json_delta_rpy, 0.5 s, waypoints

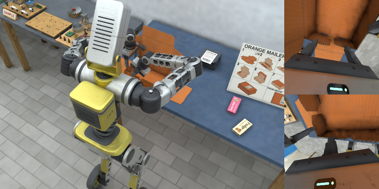R 388 82 89, 3 51 -86, -4 -86 -51, 0. L 480 156 86, 2 0 -100, -100 5 -2, 88. Base. Camera -628 -593 1285, 56 34 -75, 51 -86 -1

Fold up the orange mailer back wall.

{"right": {"position": {"x": 2.2, "y": -1.3, "z": -11.6}, "rotation": {"roll": -0.8, "pitch": 0.2, "yaw": -0.1}}, "left": {"position": {"x": -11.1, "y": 0.4, "z": -9.7}, "rotation": {"roll": 0.0, "pitch": 1.1, "yaw": -0.1}}}
